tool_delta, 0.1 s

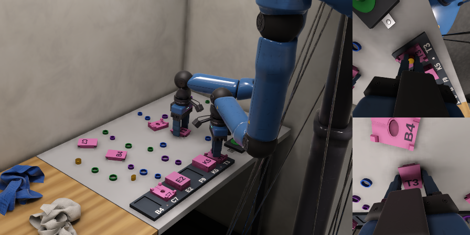R 67 951 1713, 0 100 0, 50 0 86, 58. L 198 929 1516, 0 100 0, 11 0 -99, 16. Base. Camera 966, 2 46 89, 100 -5 0

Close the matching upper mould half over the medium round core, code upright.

R500500501500500500485 L500500505500500500493 B500500500
